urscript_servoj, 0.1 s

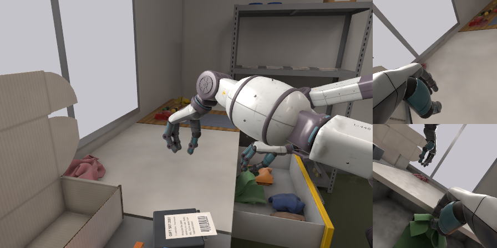R joints 97 37 -96 120 -5 -83 96, 717 -12 794, 49 2 -87, 87 1 49, 0, tips 22 51 151, 29 72 155, 6 69 154. L joints 107 37 -66 78 63 -67 21, 949 180 946, 0 0 -100, -95 30 0, 30, tips 22 -33 153, 30 -83 155, 6 -84 154. Torso joints 375. Base. Camera 773 897 1273, 22 -93 -31, -97 -23 1
servoj([1.6905, 0.6452, -1.6793, 2.1014, -0.0861, -1.4438, 1.6737]) # right
rq_move(255) # right
set_thumb([0.022, 0.051, 0.151]) # right
set_index([0.029, 0.072, 0.155]) # right
set_middle([0.006, 0.069, 0.154]) # right
servoj([1.8669, 0.6382, -1.1605, 1.3540, 1.0928, -1.1631, 0.3647]) # left
rq_move(191) # left
set_thumb([0.022, -0.033, 0.153]) # left
set_index([0.030, -0.083, 0.155]) # left
set_middle([0.006, -0.084, 0.154]) # left
set_torso([0.375])
set_base([0.000, 0.000, 0.0000])

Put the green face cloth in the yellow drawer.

servoj([1.7127, 0.6573, -1.6629, 2.1089, 0.0710, -1.4142, 1.6274]) # right
set_thumb([0.024, 0.071, 0.142]) # right
set_index([0.029, 0.055, 0.148]) # right
set_middle([0.007, 0.062, 0.150]) # right
servoj([1.8653, 0.6380, -1.1612, 1.3538, 1.0921, -1.1621, 0.3650]) # left
set_torso([0.376])
